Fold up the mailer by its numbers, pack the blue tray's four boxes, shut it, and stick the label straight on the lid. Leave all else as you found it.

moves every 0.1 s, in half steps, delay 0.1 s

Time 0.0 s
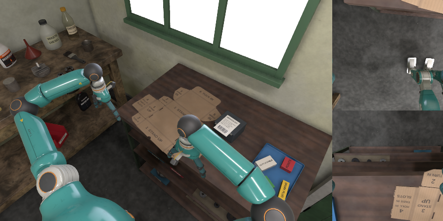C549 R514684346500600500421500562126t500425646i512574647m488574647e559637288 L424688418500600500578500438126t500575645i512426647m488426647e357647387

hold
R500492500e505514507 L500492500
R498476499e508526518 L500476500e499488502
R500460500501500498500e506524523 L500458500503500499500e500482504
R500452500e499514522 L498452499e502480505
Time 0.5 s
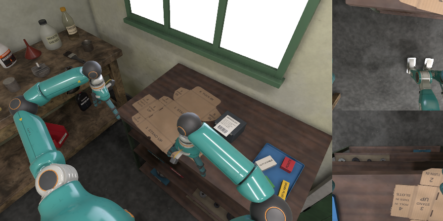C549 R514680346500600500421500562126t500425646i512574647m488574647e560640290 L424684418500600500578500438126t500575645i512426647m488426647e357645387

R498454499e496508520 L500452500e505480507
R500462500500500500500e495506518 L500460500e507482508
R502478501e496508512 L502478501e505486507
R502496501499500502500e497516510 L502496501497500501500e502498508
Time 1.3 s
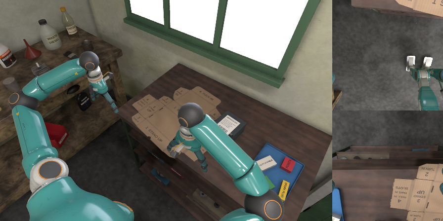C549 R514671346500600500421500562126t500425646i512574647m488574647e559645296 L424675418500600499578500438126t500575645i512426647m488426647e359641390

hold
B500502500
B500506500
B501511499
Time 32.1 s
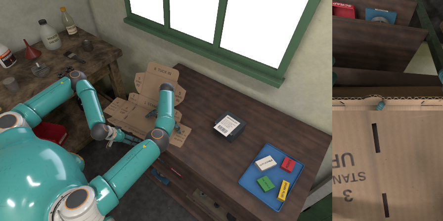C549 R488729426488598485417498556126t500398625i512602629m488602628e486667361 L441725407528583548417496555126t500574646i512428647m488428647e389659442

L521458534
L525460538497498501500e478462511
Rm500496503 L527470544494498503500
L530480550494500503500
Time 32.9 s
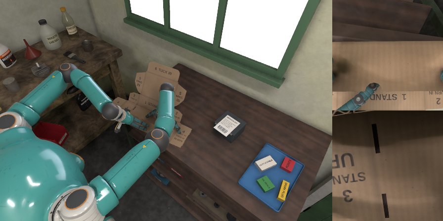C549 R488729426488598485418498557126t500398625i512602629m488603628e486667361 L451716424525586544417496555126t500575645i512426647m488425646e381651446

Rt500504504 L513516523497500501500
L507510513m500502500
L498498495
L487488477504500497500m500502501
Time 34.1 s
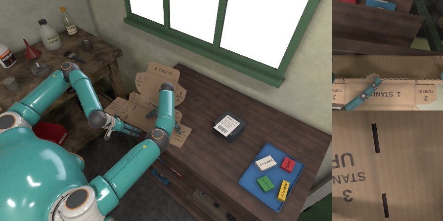C549 R488729426488598485418498557126t500398625i512602629m488602628e486668361 L441709410527585545415499553126t500576645i512425646m488426646e384649444

L479478532464464490500t500504498i500496498m500496498
L480496542458454485500t500503498
Rt500504503 L480504546456452481500t500504497i500495497m500495497
L480504546458452482500t500501499i500499499m500498499
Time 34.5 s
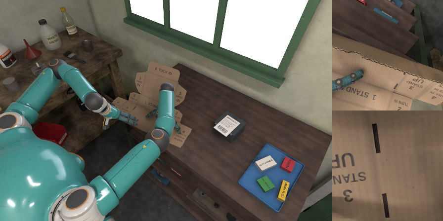C549 R488729426488598485418499557126t500398626i512602629m488602628e486668361 L436705417525593528405519523126t500580643i512422644m488422644e369649451

L480506546458452482500t500506496i500494496m500494496e402514518
Rm500494504 L480506546458452482500t500502499i500498499m500498499
L480504546458452482500t500507495i500492495m500493495
Rt500503503 L478506545458452482500t500502499i500498498m500498498
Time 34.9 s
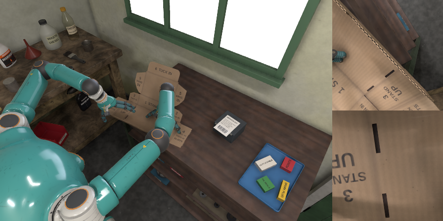C549 R488729426488598485418499557126t500398625i512602629m488602628e486667361 L431706427532594508408533479126t500584640i512417641m488417642e347652454

L478506545458452482500t500508494i500492494m500492494
L478506545456452481500t500503498i500497498m500497498
L478506545456452481500t500508494i500491494m500491494
L478508545458452482500t500503497i500496497m500496497
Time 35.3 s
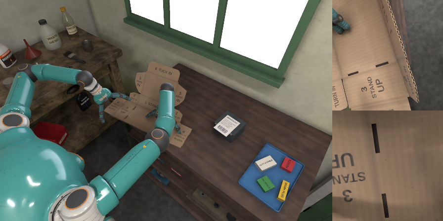C549 R488729426487598485418498557126t500398625i512602629m488602629e486667361 L426707436546589492429531436126t500591636i512411637m488411637e328655453

L477508542458452482500t500508493i500491494m500491494
L477508542458452482500t500503498i500496498m500496498
Rt500504504 L479506543458452482500t500507494i500492495m500491495
Rm500495504 L481506540461456484500t500505495m500494496
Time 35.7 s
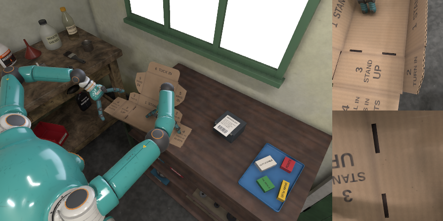C549 R488729426487598485418498557126t500398625i512602629m488602629e486667361 L421708445562577485462512408126t500597630i512403632m488403632e312654447

L489506526476472490500i500496497
hold
Rt500505504
hold
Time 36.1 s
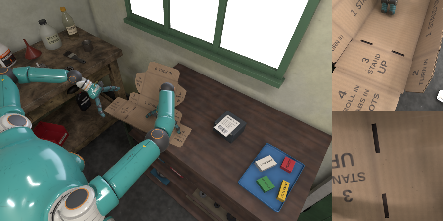C549 R488729426488598485418499557126t500398625i512602629m488603628e486667361 L419709449570570485479500402126t500601626i512398629m488398629e306653444

L502506501
L504538502e511512506
L509570505e515528510
Rm500493505 L517568518500502500500e522536514
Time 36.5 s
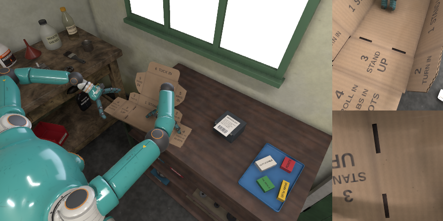C549 R488729426488598485418499557126t500398625i512602629m488603628e486667361 L419714449569571485479500402126t500601626i512398629m488397628e307654445

L526550536
L537526554500502500500
L543510559502506501500
L548504542502522501500
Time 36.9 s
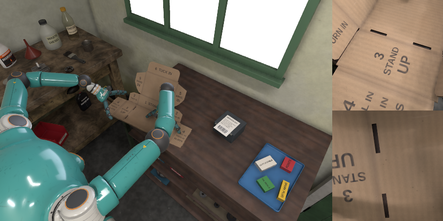C549 R488729426488598485418498557126t500398625i512602629m488602628e486668361 L425723458569570483477500403126t500602626i512398629m488398628e314663448

L552506517501538503500i500501500
L539504498501536503500t500497503i500502502m500502502
L523500492501524503500t500493506i500505504m500506505
L505500491503510504500t500485510i500511507m500512508
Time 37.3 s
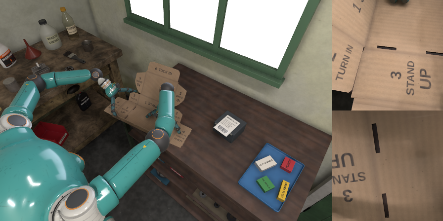C549 R488729426488598485418498557126t500398625i512602629m488602628e486668361 L434724461563571467454500411126t500601626i512400630m488398629e328672452

L495500493502502505500t500483511i500514509m500514509
L490500493502498505500t500479511i500516509m500516509
L488500493501496507500t500490505i500511506m500509505
L488500493501496507500t500490506i500517507m500512505
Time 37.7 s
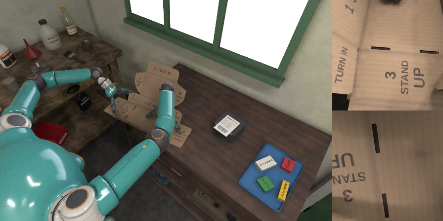C549 R488729426488598485418498557126t500398625i512602629m488602628e486668361 L432723459560573467452500412126t500582639i512412638m488415640e329671452

L489500494t500493505i500514506m500510504
L489498494500498504500t500492504m500509503
L489498494501496507500t500481508i500517508m500517507
L489498494501496507500t500480507i500518507m500518507
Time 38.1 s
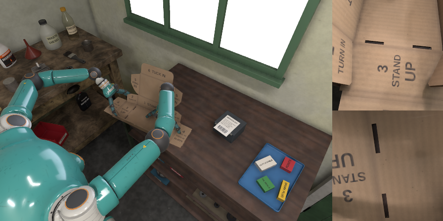C549 R488729426488598485418498557126t500398625i512602629m488602628e486668361 L429723458557576469454498411126t500574644i512425644m488426644e326669452

L488498496502498505500t500490504i500510504m500509504
L489498494500498504500t500505498i500496498m500495498
L489498494500498504500t500508497i500493495m500492495
Rm500493505 L493496496500498504500
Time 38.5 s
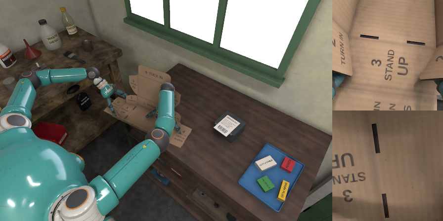C549 R488729426488598485418498557126t500398625i512602629m488602628e486668361 L426722456555579471456497410114t500565648i512433647m488435648e324666452

L497496496500498504500t500503498i500499500m500498499
L503496499i500501502
L504494500500498500500t500499499i500506502m500503501
L507494499t500494501i500509502m500507501
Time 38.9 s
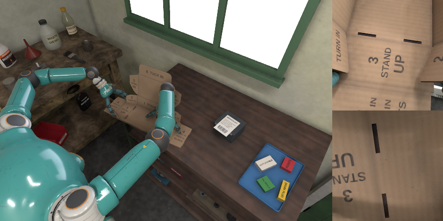C549 R488729426488598485418498557126t500398625i512602629m488602628e486668361 L426721456553580471457496410121t500569645i512430646m488431646e324665452

L507494499t500486502i500513502m500512502
L507494499t500475503i500519503m500519503
Rt500505505 L507494499499498502500t500466501i500526502m500525502
L508494498i500523501m500521501
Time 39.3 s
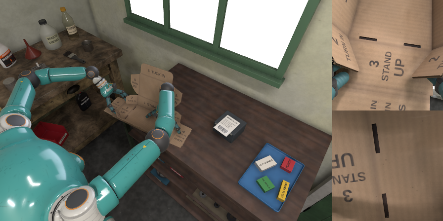C549 R488729426488598485418498557126t500398625i512602629m488602628e486668361 L427720455553580472458496409089t500552648i512444648m488447649e324665452

L511494497500498500500t500480496i500522498m500517498
L511492497t500485494i500518496m500514496
L512492495500498500500t500489495i500514496m500511496e508490502
Rt500506504 L514492496500498500500t500500499i500503499m500501499
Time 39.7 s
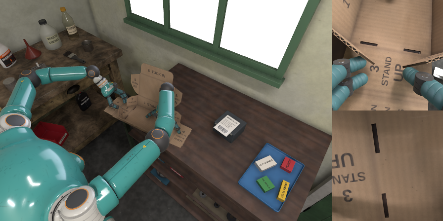C549 R488729426488598485418499557126t500398626i512602629m488602629e486668361 L428718455553580472459496409039t500525644i512468646m488470646e325664452

L514494496t500506501
L516494491500498500500t500519502i500488501m500487501
L522494489501498498500t500510502i500496501m500496501
L524494488501498498500t500515501i500489500m500490500
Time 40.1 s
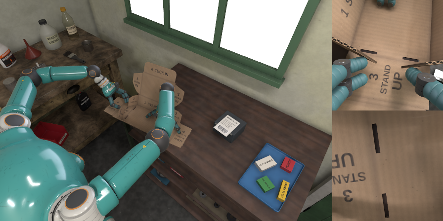C549 R488729426488598485418498557126t500398625i512602629m488602628e486667361 L431716453554580474461496408052t500534645i512465646m488465646e327663453

L525494486500498500500t500508501i500494500m500497500
L518498492t500515500i500486500m500490500
Lt500513499i500488500m500493500
L502502501t500511499i500490500
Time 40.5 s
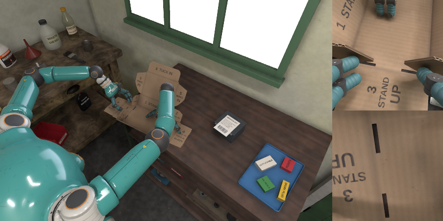C549 R488729426488598485418498557126t500398625i512602629m488602628e486667361 L435715451555580474462497408074t500547646i512455647m488458647e330663453

L504502500t500508499i500492499m500495500
Rt500505504 L519504490m500497500
L535508480500502500500t500507499i500492499m500494500
L538508480500504500500t500506500m500495500
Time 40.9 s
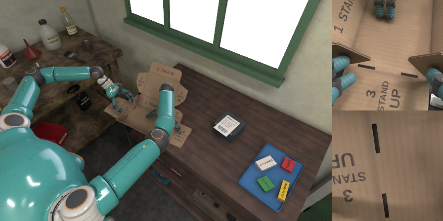C549 R488729426488598485418498557126t500398625i512602629m488602628e486667361 L438716450555580474461497408090t500556645i512446646m488452647e331663453

L531508485i500495500m500494500
L522508489499502502500t500506500i500493500m500492500
L516510491t500504500i500495500m500495500
Rm500494505 L515510492500502500500t500509499i500491500m500491500
